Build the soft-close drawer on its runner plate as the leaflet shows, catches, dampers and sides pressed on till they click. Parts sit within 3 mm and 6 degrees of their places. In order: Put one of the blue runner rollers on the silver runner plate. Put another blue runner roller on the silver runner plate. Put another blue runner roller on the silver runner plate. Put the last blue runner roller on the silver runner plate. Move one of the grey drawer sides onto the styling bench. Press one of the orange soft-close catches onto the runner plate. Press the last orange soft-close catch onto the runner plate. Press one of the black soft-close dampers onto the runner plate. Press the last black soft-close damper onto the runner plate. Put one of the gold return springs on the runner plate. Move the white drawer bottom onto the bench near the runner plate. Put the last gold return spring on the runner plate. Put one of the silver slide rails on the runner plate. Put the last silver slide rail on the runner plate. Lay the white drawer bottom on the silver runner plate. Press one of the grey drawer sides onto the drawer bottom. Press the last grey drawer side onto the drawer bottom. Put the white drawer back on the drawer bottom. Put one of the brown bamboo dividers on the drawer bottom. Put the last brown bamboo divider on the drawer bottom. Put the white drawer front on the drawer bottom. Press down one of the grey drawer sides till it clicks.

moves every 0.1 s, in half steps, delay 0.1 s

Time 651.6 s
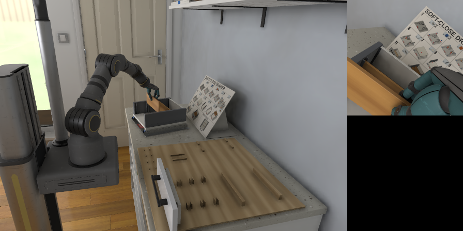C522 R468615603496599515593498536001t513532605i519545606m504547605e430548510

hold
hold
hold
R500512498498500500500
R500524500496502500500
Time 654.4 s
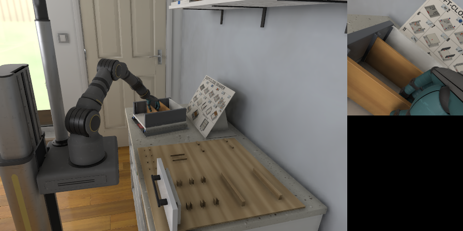C522 R468632603496599514594499535014t513526605i519552606m504553605e430554515

R502496498
R502482498m499500501
R502466498
R500446498
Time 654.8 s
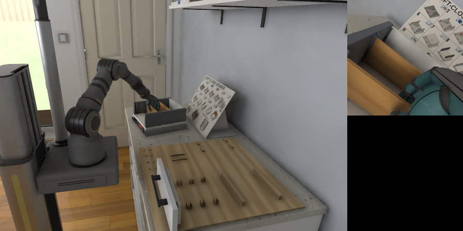C522 R468631603496599514594499535015t513526604i518553605m504553605e430553515

R500432500
R502432500
R502440498
R502460498
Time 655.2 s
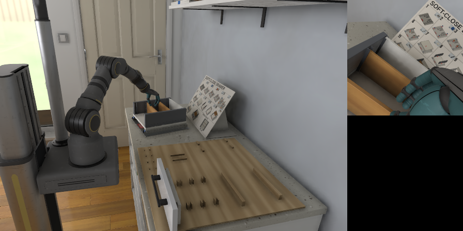C522 R468622603496599514594499535015t513526604i518553605m503553606e430551512

R500476498
hold
hold
hold
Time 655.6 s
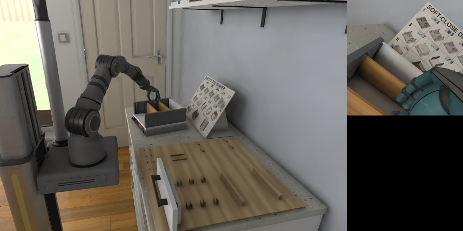C522 R468618603496599514594499535015t513526604i518553605m503553606e430549511

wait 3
R504500498
hold
hold
B497503500
B489512501
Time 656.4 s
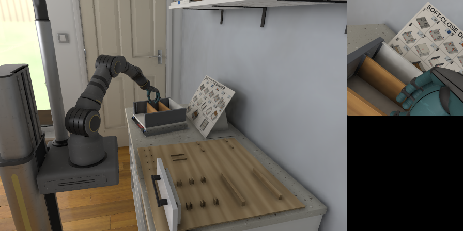C522 R468618603496599514594499535015t513526604i518553605m503553606e430549511

B478524503
B470534504
B466538504
B468537504
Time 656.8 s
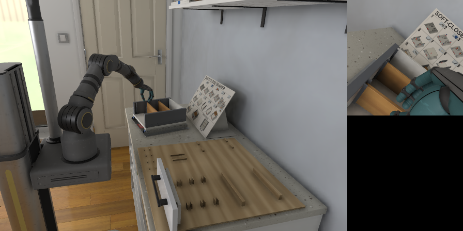C522 R455618611496599514593499536015t513526604i518553605m503553606e420549518

B474529503
B484517502
hold
hold
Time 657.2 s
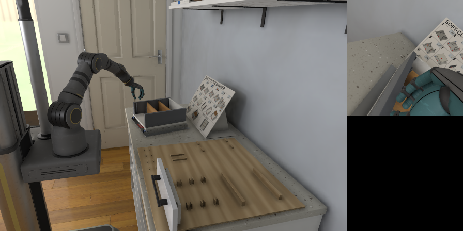C522 R442618620496599514593498536015t513526604i518553605m503553606e406549527

hold
hold
hold
hold
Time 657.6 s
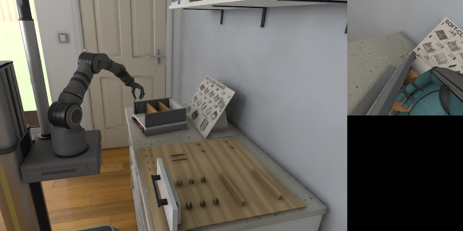C522 R443618619496599514593499536015t513526604i518553605m503553606e406549527

hold
R509498469t499494500i500506500m500506499
R517500438t499493500i500507500m500507499
R529498398498502500500m500506500
R536500369t500497500
R541500348
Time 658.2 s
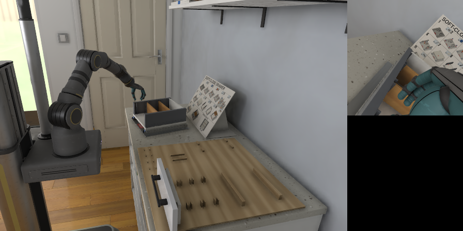C522 R445618613496599514593498536026t512520604i518559605m503559605e406544522

R548500338496504500500
R558500337496504500500
R573500339494504499500
R590502351494504499500
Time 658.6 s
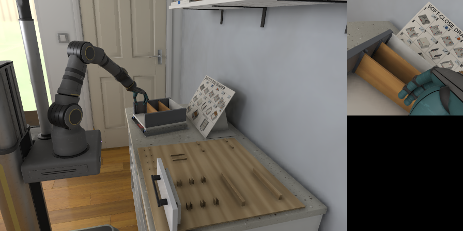C522 R452618589497599513594499535028t512519604i518560605m503560605e404534508

R605502359494504499500
R612502365494504501500
R614500365494504501500
R609500361496504500500
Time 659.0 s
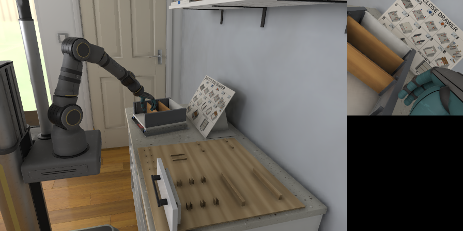C522 R466618567497599510594499533028t512519604i518560605m503560605e404531497

R603498356496504498500
R592500349496504498500
R583500344496504498500
R573498339496504498500
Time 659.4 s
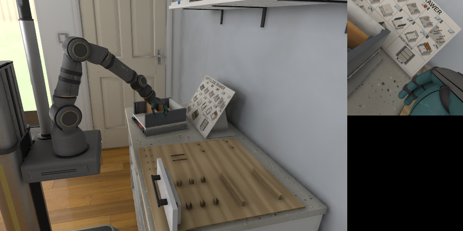C522 R482619545497600508595500531028t512519604i518560605m503560605e407530491

R564498336496504498500
R556500331
R549500329496502498500
R541500326496502498500
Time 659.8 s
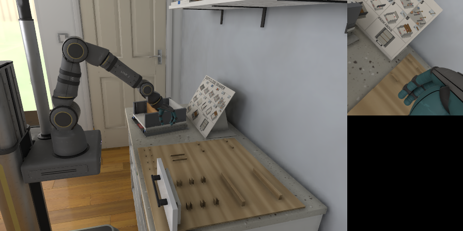C522 R493619521498600506596500529028t512519604i518560605m503560605e408529484

R533500325496502498500
R525500324496504498500
R514500323
R502500325496502498500
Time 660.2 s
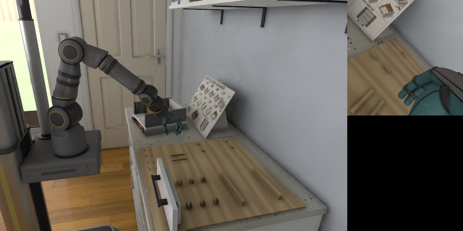C522 R499619494498600505596500528028t512519604i518560605m503560605e409530478

R492500324496502498500
R478500325496502498500
R469502328496504498500
R463502329496504498500
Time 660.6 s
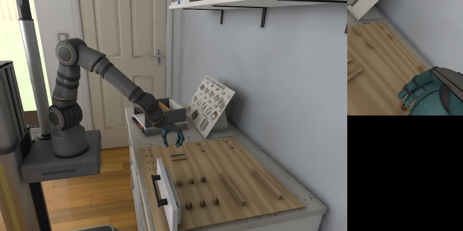C522 R498619467499600503596500527028t512519604i518560605m503560605e410530472

R463500335496504498500
R477502346
R492500360496502500500
R507502382
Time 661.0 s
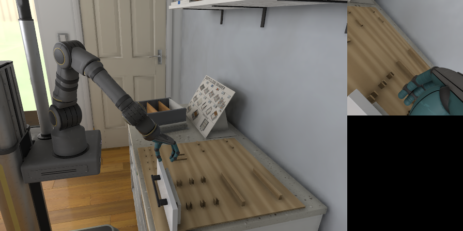C522 R493619441500600501597500525028t512519604i518560605m503560605e411532466

R514502408
R511502440498502500500
hold
hold
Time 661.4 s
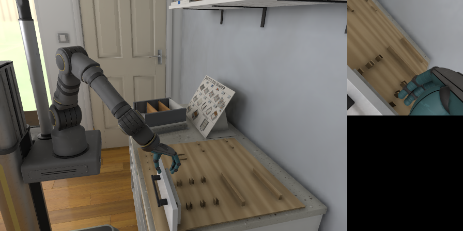C522 R494619425500600500597500524028t512519604i518560605m503560605e415536458

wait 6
R500498502
hold
hold
hold
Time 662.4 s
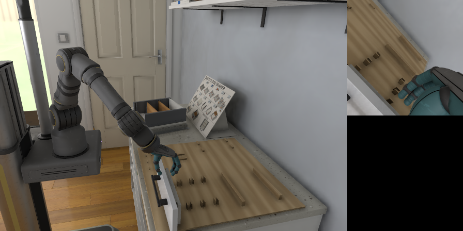C522 R494619424500600500597500524028t512519604i518560605m503560605e415536458

hold
R500516502
R500532502500502500500
R500546502
R500550502
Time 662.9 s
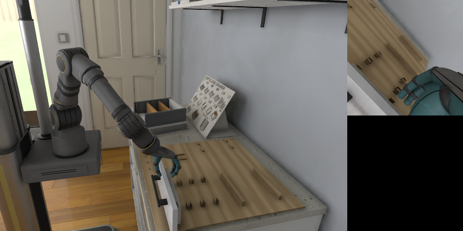C522 R494622424500600500597500523028t512519604i518560605m503560605e416536457

R500544502
R500538502
hold
hold
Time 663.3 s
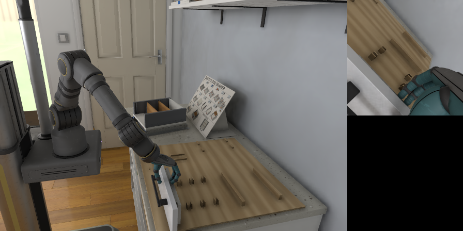C522 R494628424500600500597500523028t512519604i518560605m503560605e417538455

R500504500
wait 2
Rt500503500i500498500m500497500
Rt500505500i500496500m500495500
Rm500494500
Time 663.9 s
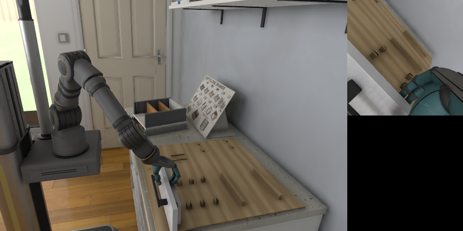C522 R494630424500600500597500523028t512519604i518560605m503559605e418539455

Rt500504500i500496500m500494500
Rt500503500i500496500m500494500
Rt500503500i500496500m500494500
Rt500503500i500496500m500499499
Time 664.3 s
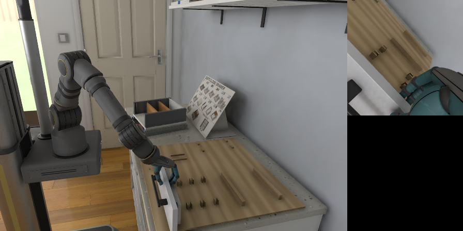C522 R494629424500600500597500523017t513524604i518555605m503553606e418538455

Rt500499500i500496500
Ri500496500
Rt500504499i500498499m501497499
Rt501512497i500494498m501494499
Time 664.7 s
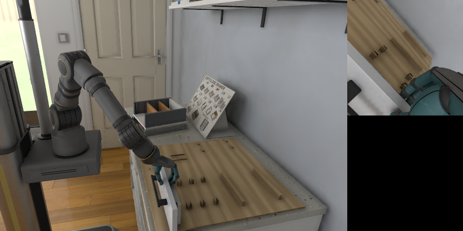C522 R494629424500600500597500523015t513524604i518551606m503552605e418538455

Rt502520494i499490496m501492498
R500498500t502520493i499488495m500492497
R500484500i499488495m500491496
R500468500i500487495
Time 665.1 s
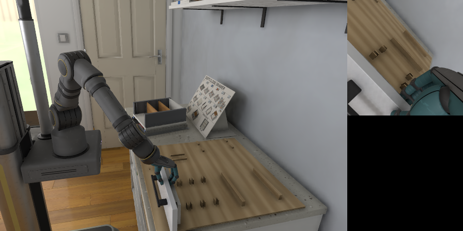C522 R494629424500600500597500523011t513527604i517550605m504551605e418539455

R500448500i500488495
R502436500
R502442500
hold
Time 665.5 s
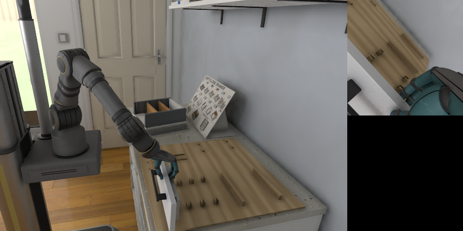C522 R494623424500600500597500523011t513527604i518550605m503550605e416537457

R500480502
hold
hold
hold
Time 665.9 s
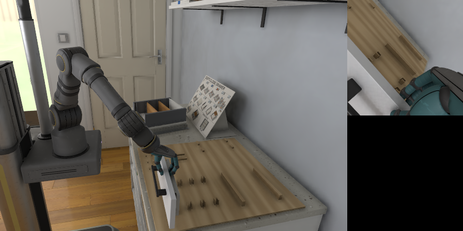C522 R494620424500600500597500523011t513527604i518550605m503550605e415536458

R500466500
R502436502
R505402508
R508386517
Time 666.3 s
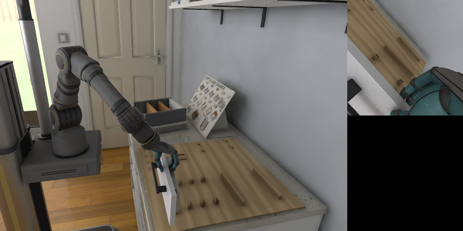C522 R494615424500600500597500523011t513527604i518550605m503550605e414535459

R517384540500498500500
R527396561
R538424584502496498500
R546452602502494498500
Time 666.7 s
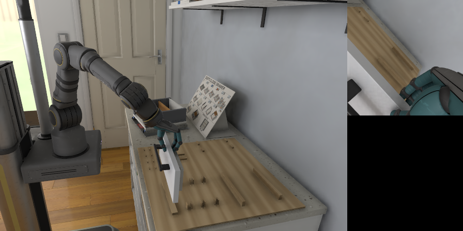C522 R497598430500600500597500524011t513527604i518550605m503550605e411532465

R547474615
R548486621500494498500
R542492626500494498500
R538496627
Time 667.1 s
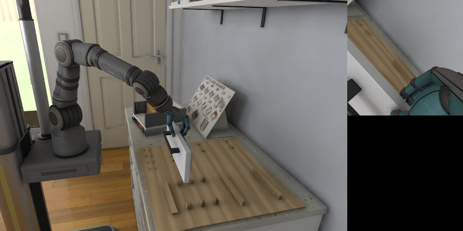C522 R504594447501600500596499526011t513527604i518550605m503550605e410531469

R531496629500494500500
R525496630
R517496633500494498500
R511496632
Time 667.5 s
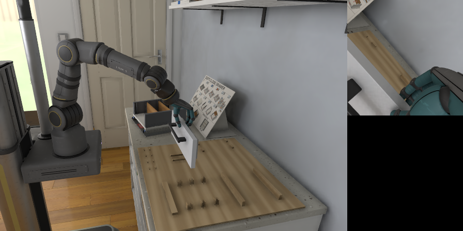C522 R509594467501600500596499529011t513527604i518550605m503550605e410530473

R503496633502494498500
R499494631
R491496632502494500500
R487496632t500519493i499489496m501491495
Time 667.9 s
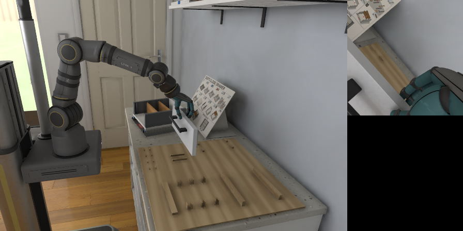C522 R510594488501600500595499531011t513527604i518550605m503550605e409530477

R480496631500496498500
R476496631500496498500
R472496628500496498500
R468496628502494500500
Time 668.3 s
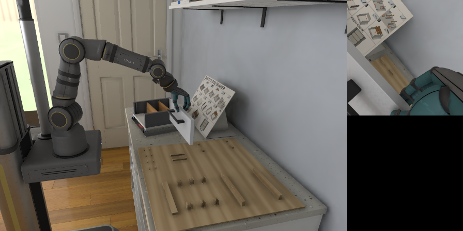C522 R507594508502600500594498533011t513527604i517550605m504550605e408529481

R464494627
R458494625502496500500
R453494622500496498500
R449496620500496498500
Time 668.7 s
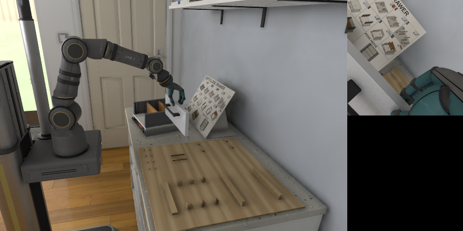C522 R502594528502600501593498536011t513527604i517550605m504550605e408529484

R445496619500496498500
R441496617502496500500
R436496616502496500500
R432496612502494500500
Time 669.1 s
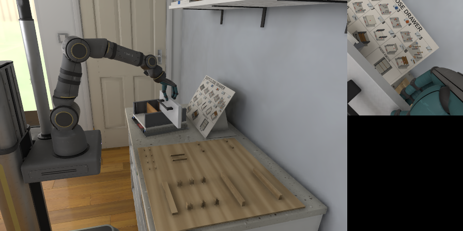C522 R493594546502600500593498538011t513527604i517550605m504550605e407530488

R426496609
R421494603500494498500
R414494598
R410494595500494498500
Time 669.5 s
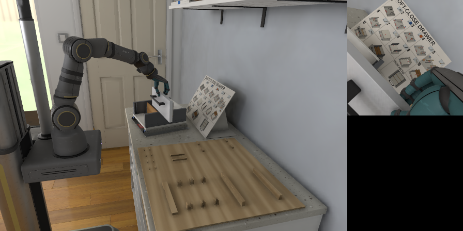C522 R482594563503600500592497540011t513527604i517550605m504550605e408530492

R405496589
R401496586502494500500
R396496580502494500500
R394496574
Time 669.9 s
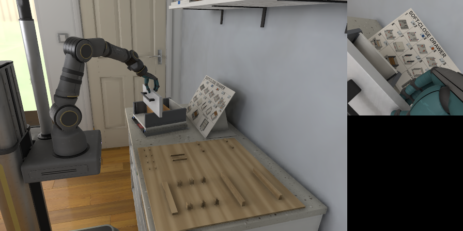C522 R467594578503600501590497543011t513527604i517550605m504550605e407531496

R394498564500494498500
R400502556t501519493m499490495
R421512549500496500500
R445520544e511512529
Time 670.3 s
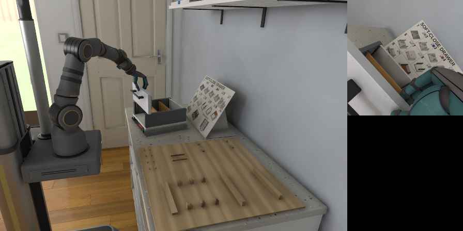C522 R451595588504600500589496545011t513527604i517550605m503550605e405532499

R469518532e515512523
hold
hold
hold
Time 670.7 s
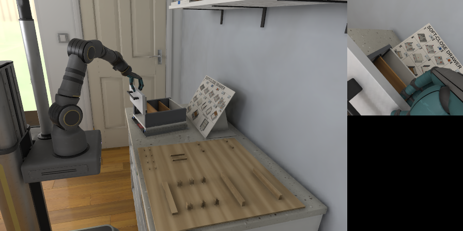C522 R446598593503600501589497546011t513527604i517551605m502550605e407533503

hold
hold
hold
hold
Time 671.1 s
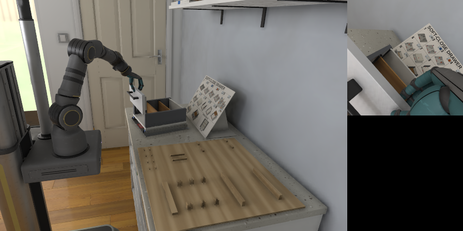C522 R446598593503600501589497546011t513527604i517551605m502550605e407533503

R502494496
R501494494
hold
hold
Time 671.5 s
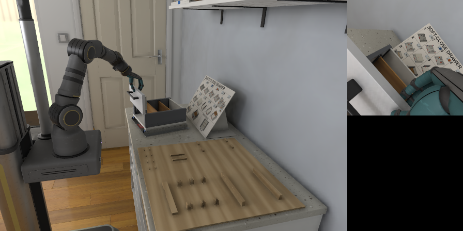C522 R446598593503600501589497546011t513527604i517551605m502550605e407533503

hold
hold
R498494498500498498500
R496494498498496496500
R492494499496494496500
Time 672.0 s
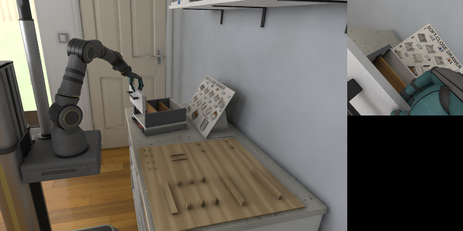C522 R446598593504600501589496546011t513527604i517551605m502550605e406533503

R492496499496494496500
hold
hold
hold
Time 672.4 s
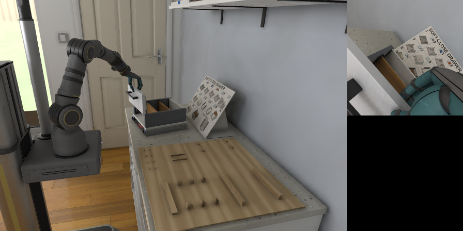C522 R445598593505600499587496549011t513527604i517551605m502550605e406533503

Rt500518493i500489496m502490495
hold
hold
hold
R502498496498500502500
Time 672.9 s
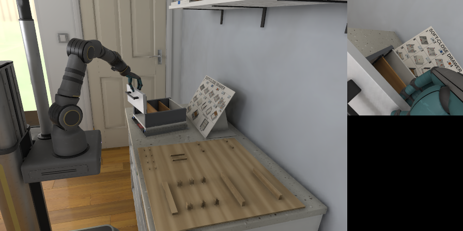C522 R444598593506600499587496549011t512527604i518550605m504550605e406533503

R502502496
R502506496
R502508498
R502510498
